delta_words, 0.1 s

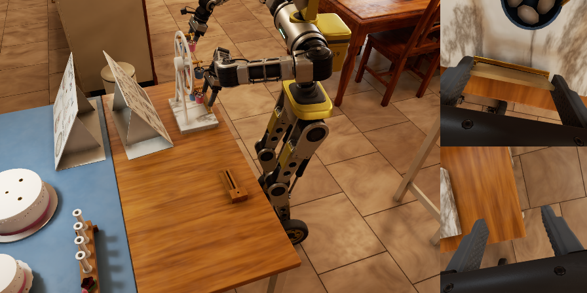R -139 872 1587, -41 90 -15, -32 1 95, 62. L -51 993 1321, -31 94 -16, -33 5 94, 89. Base. Camera 1069, 1 70 71, 100 -1 0

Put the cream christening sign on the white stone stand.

R right 0 L left 3 down 5 near 3 tipaway 4 tipright 3 close 10 B500500500
